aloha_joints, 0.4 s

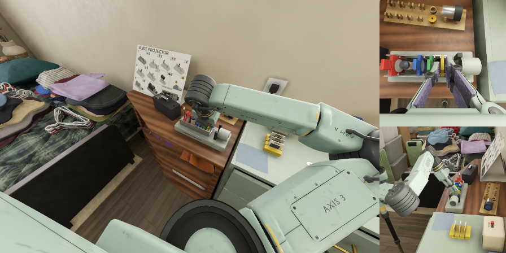R joints 53 105 -70 136 -95 95 95, 633 79 929, 49 -9 -87, -19 -98 0, 13. Torso joints 591. Camera 231 27 1321, 65 24 -72, 34 -94 0
[0.927, 1.832, -1.222, 2.380, -1.655, 1.667, 1.667, 0.11, 0.591]

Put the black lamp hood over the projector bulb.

[0.843, 1.877, -1.168, 2.236, -1.562, 1.715, 1.629, 0.44, 0.591]
